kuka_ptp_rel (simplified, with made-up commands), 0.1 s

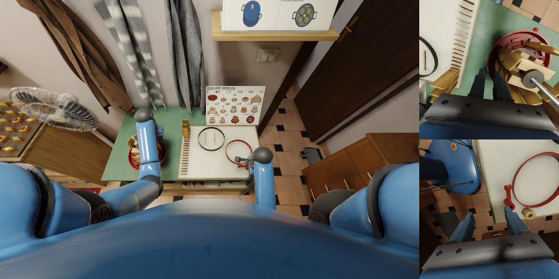R joints 1 -17 126 0 -108 91, 321 -218 176, 0 0 -100, 100 -3 0, 67. L joints 12 14 97 0 -112 -2, 499 302 203, -2 0 -100, -17 99 0, 22. Torso joints 787. Base. Head 0 61. Camera 96 0 936, 49 0 -87, 0 -100 0

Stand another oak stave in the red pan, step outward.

R: PTP_REL {A1 -0.03, A2 -0.06, A3 0.06, A4 -0.01, A5 0.01, A6 0.03}
L: PTP_REL {A1 -2.36, A2 1.87, A3 -3.26, A4 0.15, A5 1.70, A6 12.93}
L: GRIP(23.3)
